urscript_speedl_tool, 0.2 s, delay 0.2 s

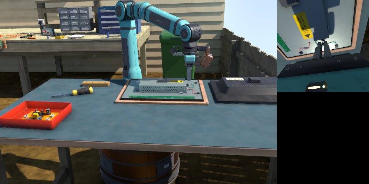R 242 384 1277, 0 100 0, 14 0 99, 8. Base. Camera 1296, -1 33 94, 100 4 0

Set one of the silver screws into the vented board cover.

speedl(in_tool([0.000, 0.000, 0.000, 0.00, 0.00, 0.00]), a=5)
rq_move(255)
set_base([0.000, 0.000, 0.00])
